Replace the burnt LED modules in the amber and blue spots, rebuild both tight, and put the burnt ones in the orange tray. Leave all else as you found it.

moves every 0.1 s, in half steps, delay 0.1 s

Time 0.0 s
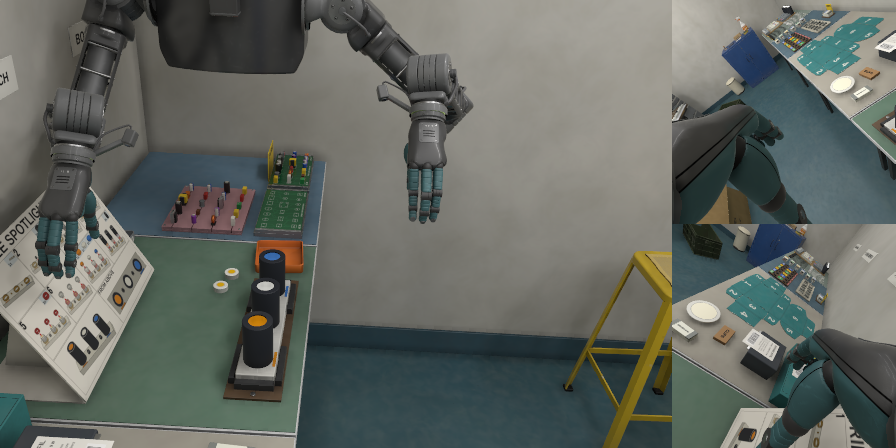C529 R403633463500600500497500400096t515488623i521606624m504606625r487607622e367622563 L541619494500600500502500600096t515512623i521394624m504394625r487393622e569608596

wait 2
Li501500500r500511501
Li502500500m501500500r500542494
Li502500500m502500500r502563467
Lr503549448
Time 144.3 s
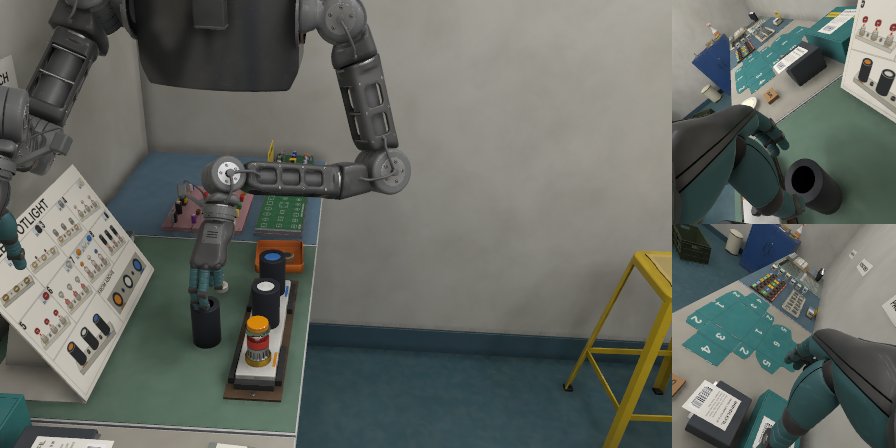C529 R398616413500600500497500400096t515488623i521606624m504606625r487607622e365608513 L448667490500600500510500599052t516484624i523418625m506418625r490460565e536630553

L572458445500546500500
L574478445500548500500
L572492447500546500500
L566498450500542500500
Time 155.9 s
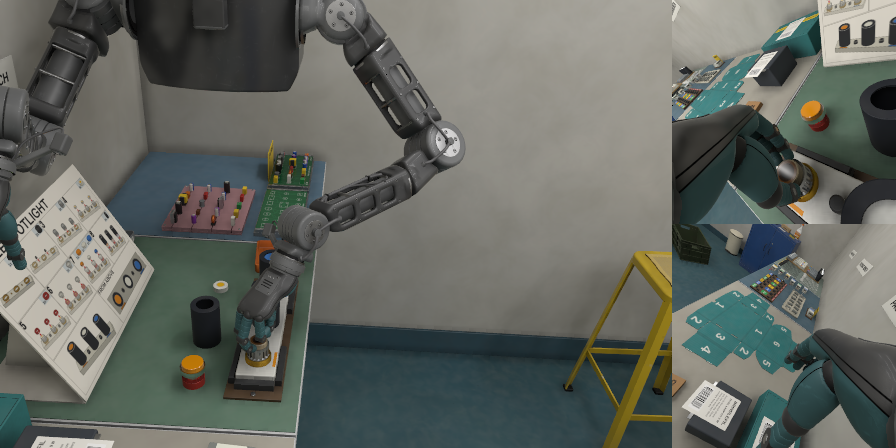C529 R398616413500600500497500400096t515488623i521606624m504606625r487607622e365608513 L473682472500600500560500580028t515475624i523433626m507431625r490460565e557616548

Li500506499r500500497
Lr500500497
Lr500500497
Lr500499497
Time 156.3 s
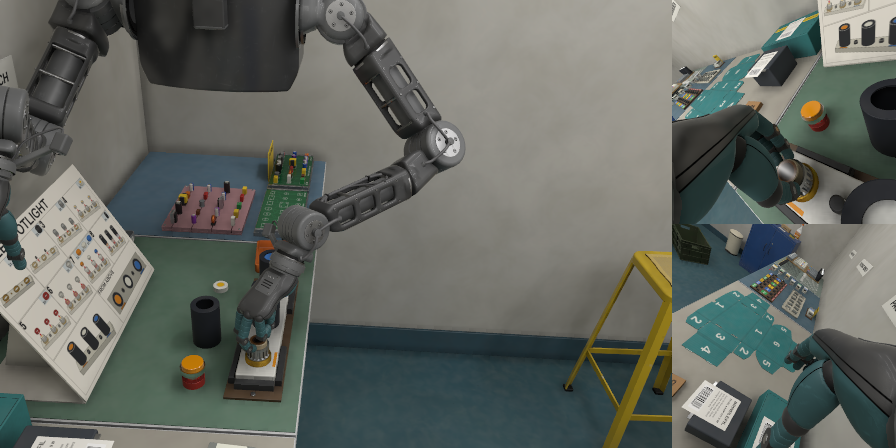C529 R398616413500600500497500400096t515488623i521606624m504606625r487607622e365608513 L473682472500600500560500580027t515475625i524434626m507431626r490460561e557616548

hold
hold
Lr500499499
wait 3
L502498500
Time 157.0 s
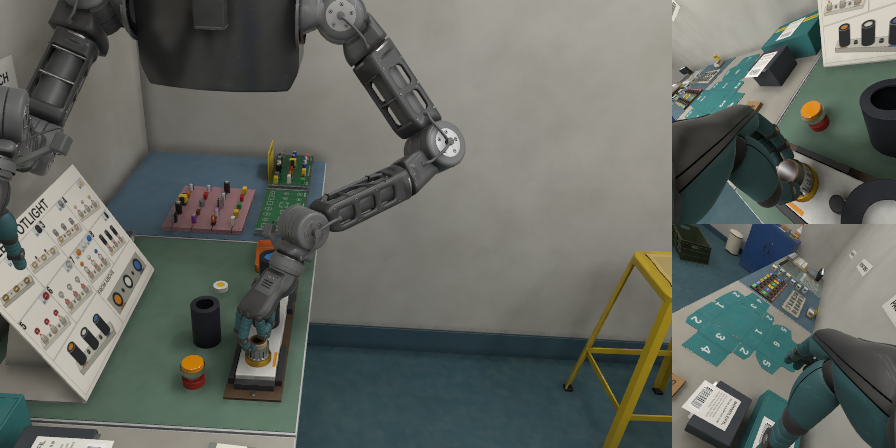C529 R398616413500600500497500400096t515488623i521606624m504606625r487607622e365608513 L473682472500600500560500580027t515475625i524434626m507431626r490458558e557616548

L502496500
L500492500
L500490500
L500490500
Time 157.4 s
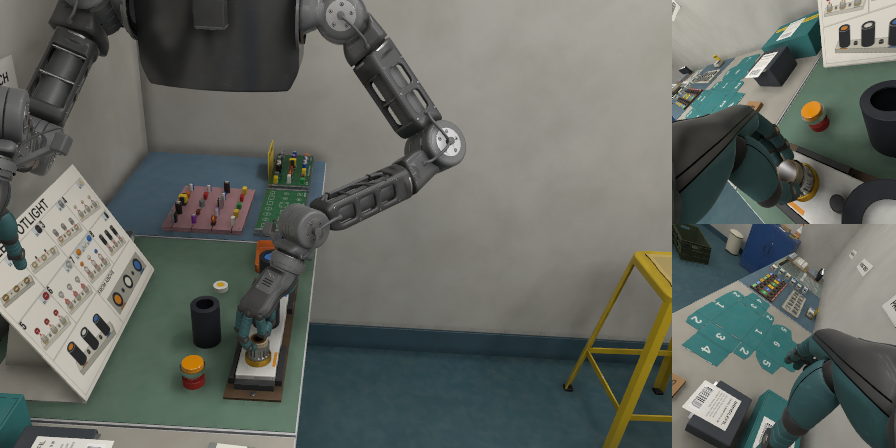C529 R398616413500600500497500400096t515488623i521606624m504606625r487607622e365608513 L473681472500600500560500580027t515475625i524434626m507432625r490458558e557616548

L500492500
hold
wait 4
L500498500
hold
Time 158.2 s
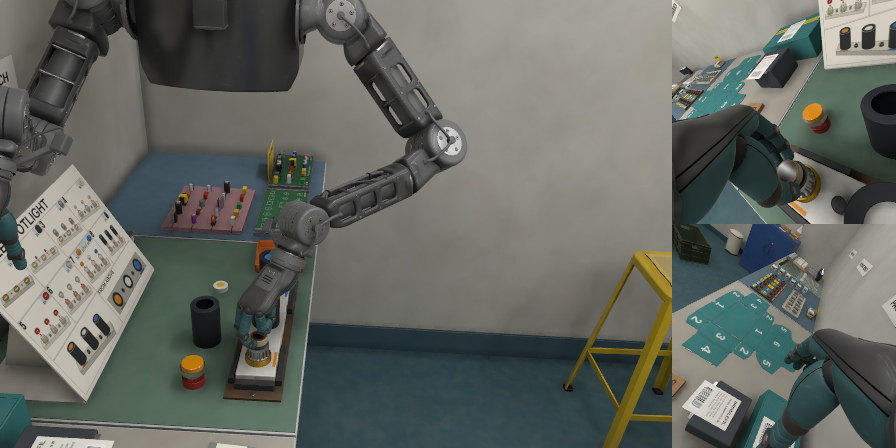C529 R398616413500600500497500400096t515488623i521606624m504606625r487607622e365608513 L473680472500600500560500580027t515475625i524434626m507433625r490458558e557615548

hold
hold
L498494500
L498488500
L500470500
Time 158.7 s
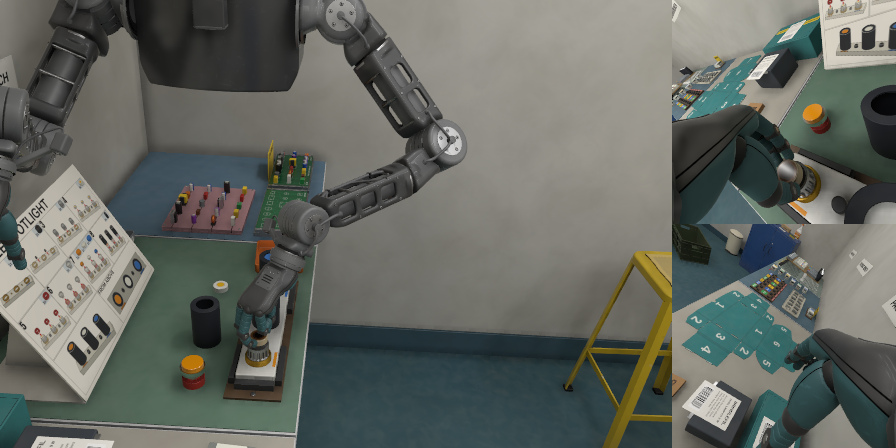C529 R398616413500600500497500400096t515488623i521606624m504606625r487607622e365608513 L473679472500600500560500580027t515475625i524434626m507433625r490458558e557615548

L502454502
L499442514500494500500
L497442530500484500500t502492498
L492456558502472500500
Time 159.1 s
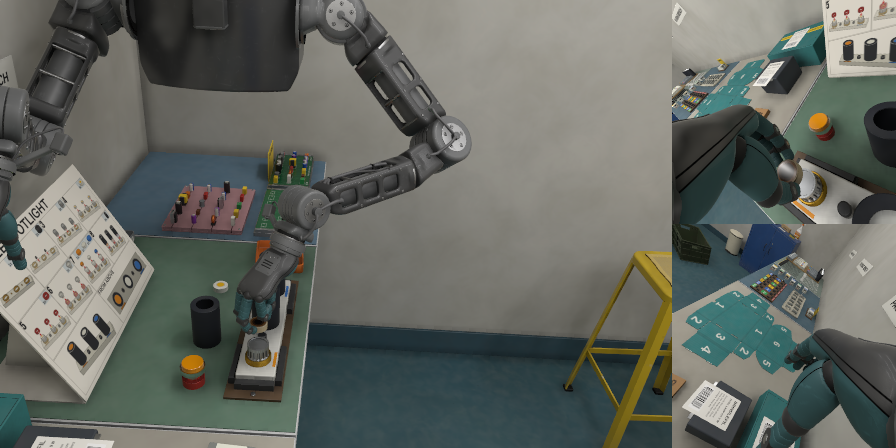C529 R398616413500600500497500400096t515488623i521606624m504606625r487607622e365608513 L473669474500600500557501582027t515475625i524434626m507433625r490458558e560613549

L487474580502460498500
L481488591500456498500
L476496597500456500500
L474500599500456500500
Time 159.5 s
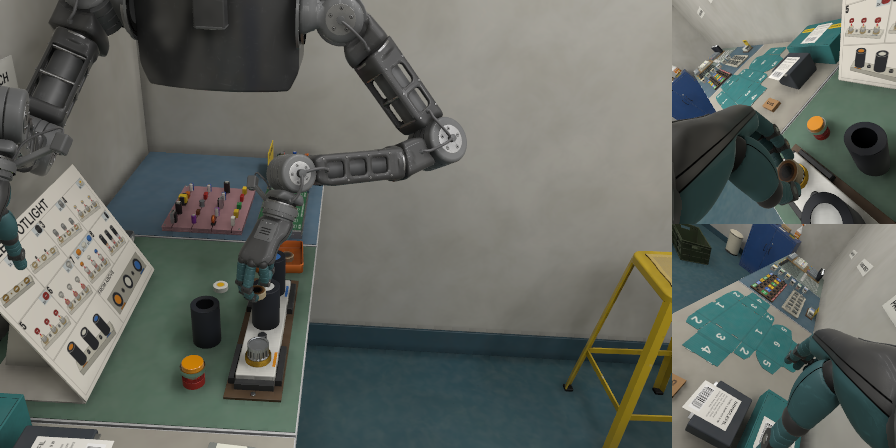C529 R398616413500600500497500400096t515488623i521606624m504606625r487607622e365608513 L471664488500600500536500593027t516475624i524434626m507433625r490458558e558617558

L474500599500458500500e459534569
L476500599500464500500
L482500597500468498500
L488500598500470498500
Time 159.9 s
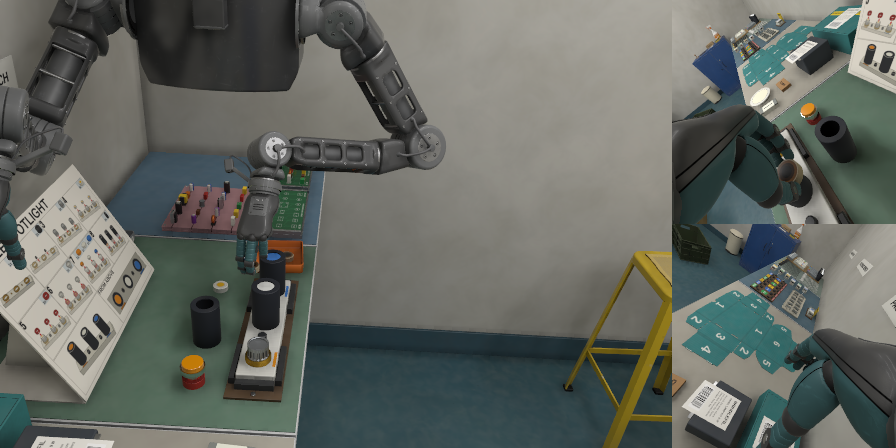C529 R398616413500600500497500400096t515488623i521606624m504606625r487607622e365608513 L465664511500600500504500600027t516475624i524434626m507433625r490458558e549625577

L494500598500472500500
L504500598502474500500e494490564
L510500596502478498500e504482558
L514504597500482498500e512474554
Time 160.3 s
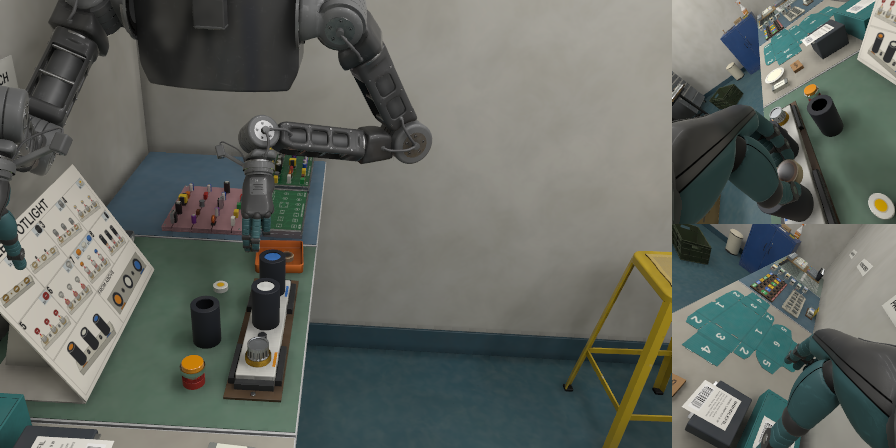C529 R398616413500600500497500400096t515488623i521606624m504606625r487607622e365608513 L465664532500600500484500599027t516475624i524434626m507433625r490458558e547623591

L516510597500484500500e518468553
L520526599500486500500e522466547
L516544597500490500500t500493499e521468539
L513564591502494500500e513474528
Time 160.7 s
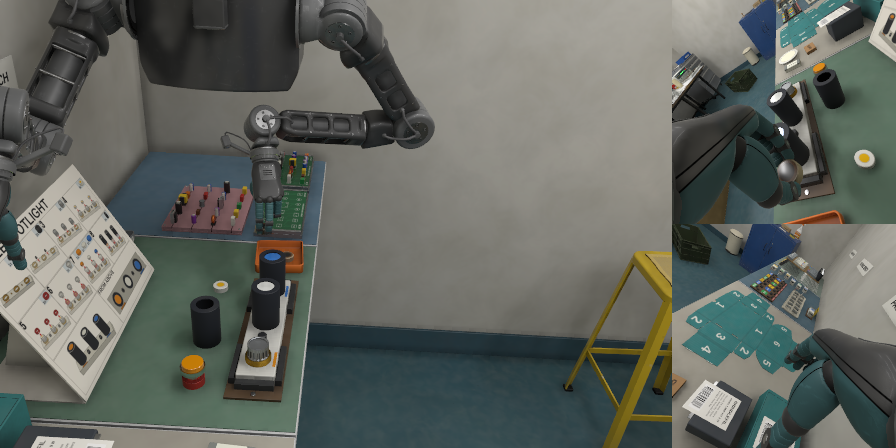C529 R398616413500600500497500400096t515488623i521606624m504606625r487607622e365608513 L468667553500600500473500596027t516475624i524434626m507433625r490458558e551616601

L507578580502496500500e503484522
L504584558e494496512
L501582536e486508503
L499574514e484514495
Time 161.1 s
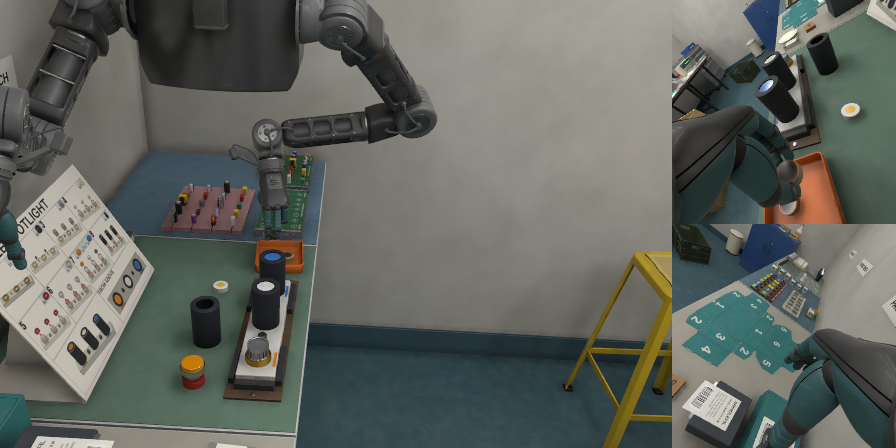C529 R398616413500600500497500400096t515488623i521606624m504606625r487607622e365608513 L470684568500600500471500596027t516475625i524434626m507433625r490458558e551615604

L500562504e484514493
L500544498500500500500e488510494
L500528500
L500514500
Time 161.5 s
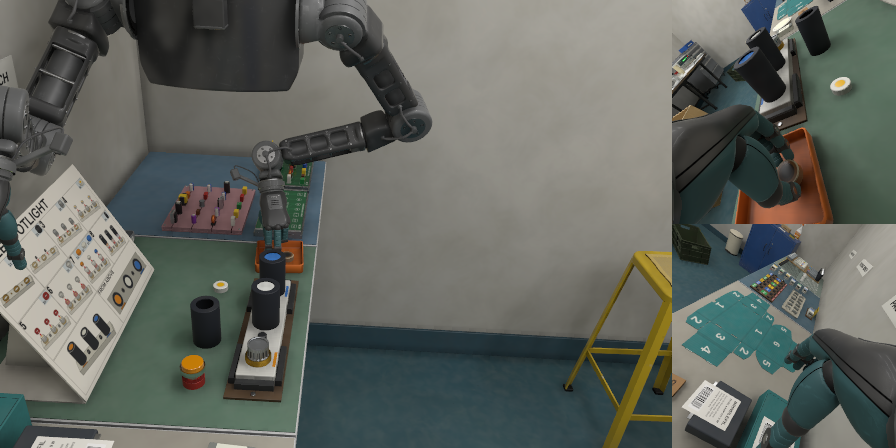C529 R398616413500600500497500400096t515488623i521606624m504606625r487607622e365608513 L470695569500600500471500596027t516475625i524434626m507433625r490458558e548617603

L500508500
hold
hold
hold
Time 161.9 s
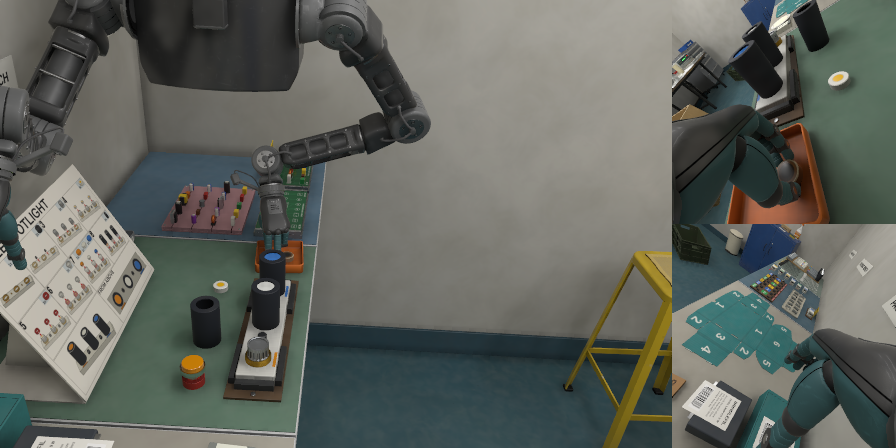C529 R398616413500600500497500400096t515488623i521606624m504606625r487607622e365608513 L470697569500600500471500596027t516475625i524434626m507433625r490458558e548617603

L500500500500498500500t500494498i499503499m500502499
Lt500498500i500501500m500501500
Lt500501500i500499500m500499500
L500498500t500503500i500497500m500497500
L500494500500502500500t500505500i500495500m500495500
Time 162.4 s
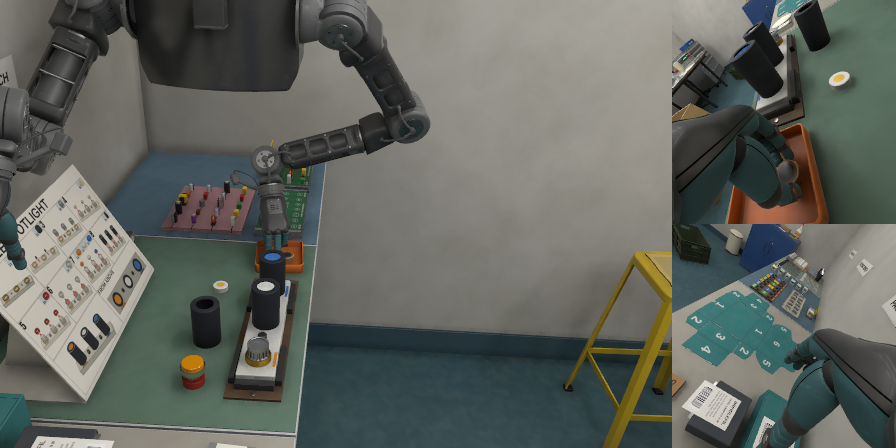C529 R398616413500600500497500400096t515488623i521606624m504606625r487607622e365608513 L470697569500600500470500595029t515477625i524433626m507432625r490458558e548617603

L500486500t500501500i500497500m500498500r500501502
L498470498t500506500i500491500m500493500r500501505
L496456494500504500500t500504500i500493500r500501505
L483452479500518500500r500501505
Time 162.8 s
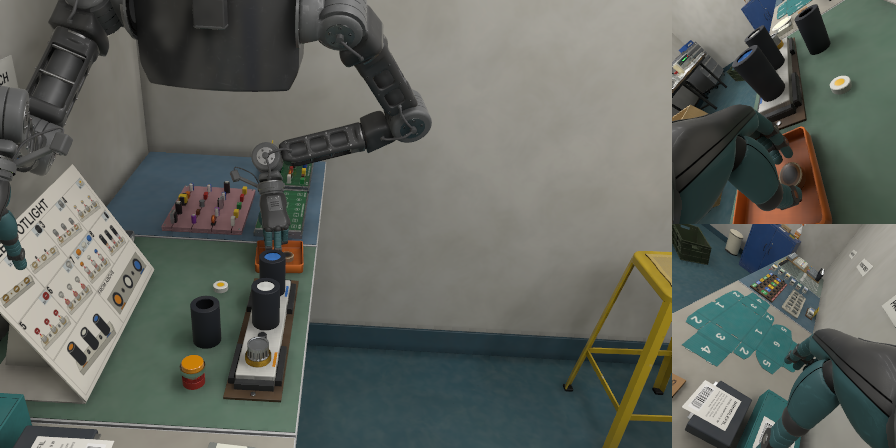C529 R398616413500600500497500400096t515488623i521606624m504606625r487607622e365608513 L469692569500600500471500596041t515482625i524425626m507426625r490459561e549616603

L471458461500534500500
L454474440500548500500r500500503
L443490426500560500500e504526432
L437498420500566500500r500500501e503530418
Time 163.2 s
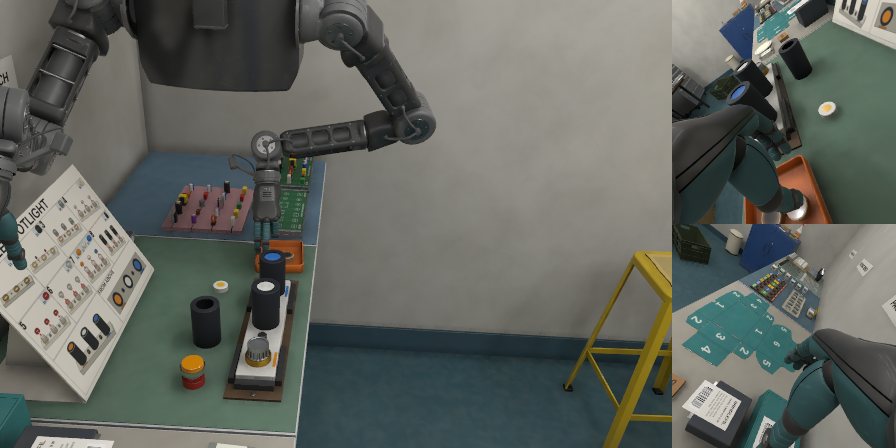C529 R398616413500600500497500400096t515488623i521606624m504606625r487607622e365608513 L462685559500600500498500600046t515484625i524423626m507423625r490460566e551619595

L439498418500568502500e501526414
L441498422500566502500e497522412
L445500430500560502500e495518412
L458500446500546502500
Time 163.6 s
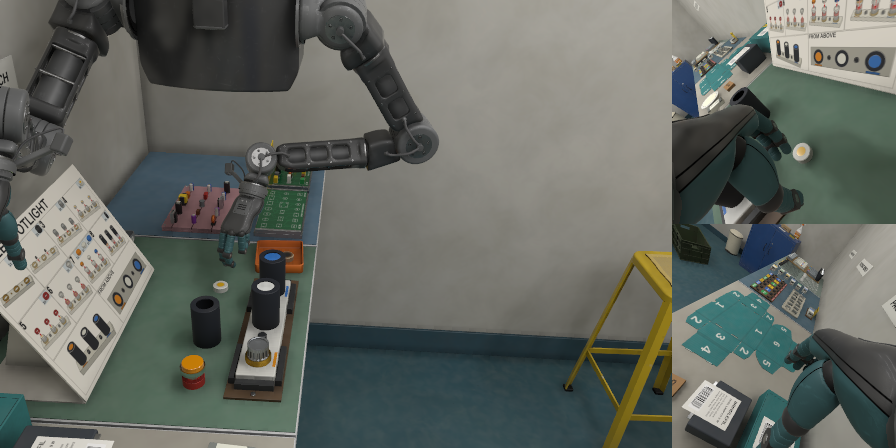C529 R398616413500600500497500400096t515488623i521606624m504606625r487607622e365608513 L449685543501600500544500590046t515484625i524423626m507423625r490460566e550624576

L473500465500530502500
L489500486500514500500
hold
hold
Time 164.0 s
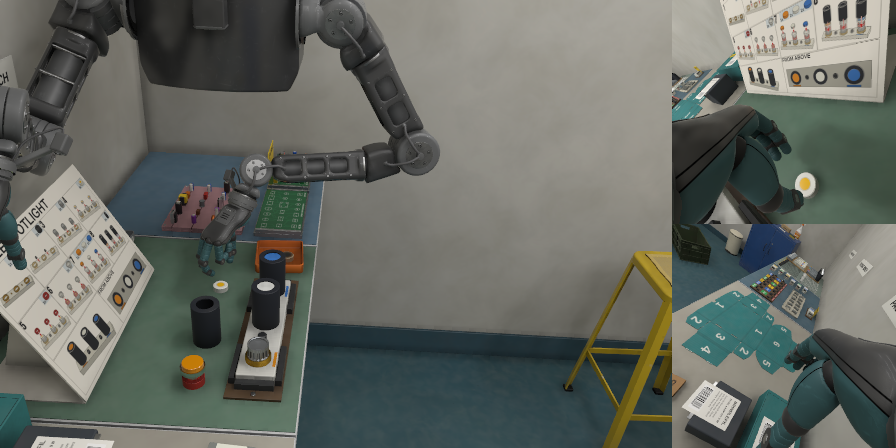C529 R398616413500600500497500400096t515488623i521606624m504606625r487607622e365608513 L444685536500600500560500580046t515484625i524423626m507423625r490460566e549625570

hold
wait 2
L502504500
L502510500
L502524500
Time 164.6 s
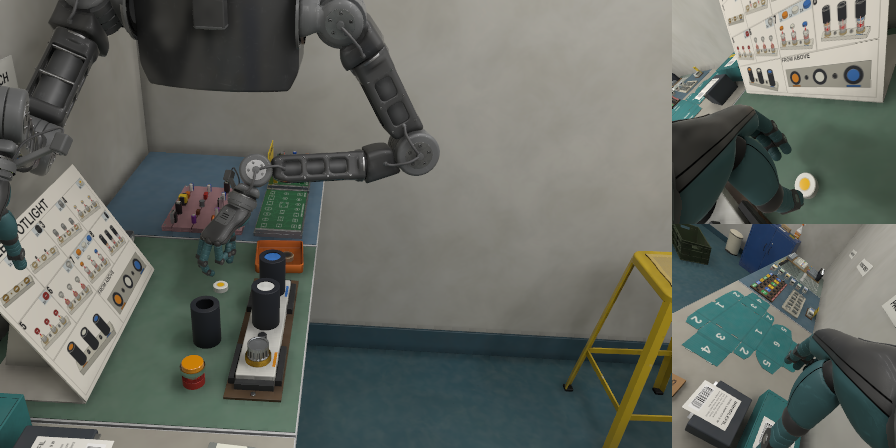C529 R398616413500600500497500400096t515488623i521606624m504606625r487607622e365608513 L444686536500600500560500580046t515484625i524423626m507423625r490460566e549625570

L500536502
L500544502
L500544500
L500534500
